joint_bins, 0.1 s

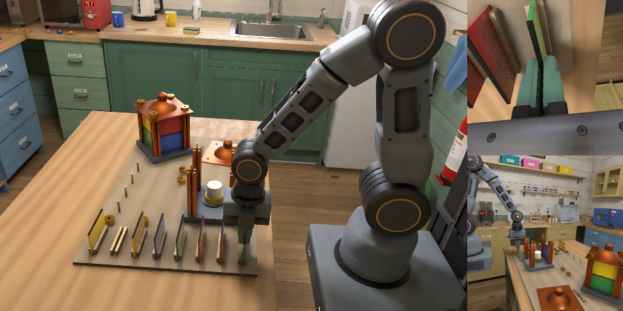R joints 6 5 142 1 33 84, 335 -28 73, 0 1 -100, -100 1 0, 3. Torso joints 512. Base. Camera 363 598 649, 1 -86 -52, -100 -4 5

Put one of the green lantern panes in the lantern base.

128 120 124 127 139 127 0 128 128 128 128
